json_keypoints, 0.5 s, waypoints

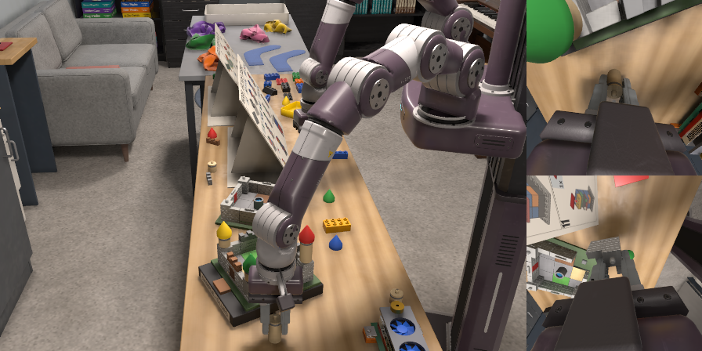R 371 45 121, 0 -1 -100, -84 -54 0, 25. L 330 611 38, 0 0 -100, -97 -24 0, 24. Base. Camera 154 1337 770, 23 -84 -48, -97 -26 0
{"right": {"points": [370.2, 46.7, 240.7, 389.7, 57.3, 120.6, 351.6, 33.1, 120.8]}, "left": {"points": [329.5, 610.5, 158.2, 308.1, 605.7, 38.1, 351.4, 616.2, 38.3]}, "base": [0.0, 0.0, 0.000]}

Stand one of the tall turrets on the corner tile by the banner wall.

{"right": {"points": [404.3, 134.9, 227.9, 415.1, 134.1, 108.0, 395.1, 134.3, 107.8]}, "left": {"points": [329.1, 610.3, 158.7, 319.8, 608.3, 38.7, 339.3, 613.0, 38.8]}}
